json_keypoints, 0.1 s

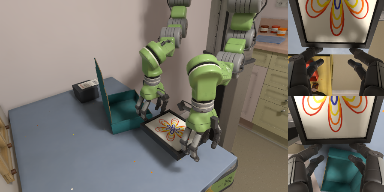R 476 161 94, 0 -8 -100, 99 14 -1, 64, tips 18 -40 147, 18 40 147, -18 40 147, -18 -40 147. L 440 409 98, -2 8 -100, -99 -15 0, 64, tips 18 40 146, 18 -40 146, -18 -40 146, -18 39 146. Base. Camera 770 710 544, -37 -78 -51, -89 46 -6
{"right": {"points": [475.7, 170.3, 213.9, 434.8, 155.1, 94.5, 517.8, 166.5, 94.0], "thumb": [18.0, -40.0, 146.8], "index": [18.4, 39.7, 146.5], "middle": [-18.4, 39.5, 146.7], "ring": [-18.4, -39.5, 146.7]}, "left": {"points": [442.1, 399.8, 217.7, 398.8, 403.1, 98.3, 481.5, 415.3, 97.9], "thumb": [18.1, 39.8, 146.5], "index": [18.4, -39.8, 146.5], "middle": [-18.4, -39.5, 146.5], "ring": [-18.4, 39.4, 146.4]}, "base": [0.0, 0.0, 0.000]}

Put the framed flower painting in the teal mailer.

{"right": {"points": [474.0, 175.6, 217.1, 432.7, 161.9, 97.5, 516.6, 173.6, 97.2], "thumb": [19.9, -40.1, 145.9], "index": [18.4, 39.9, 146.3], "middle": [-18.4, 39.9, 146.3], "ring": [-18.4, -40.0, 146.3]}, "left": {"points": [443.1, 395.1, 217.5, 399.7, 397.3, 97.9, 483.4, 409.2, 97.6], "thumb": [19.5, 40.0, 146.4], "index": [18.4, -39.7, 146.3], "middle": [-18.4, -39.9, 146.5], "ring": [-18.4, 39.6, 146.6]}, "base": [0.2, 0.1, 0.000]}
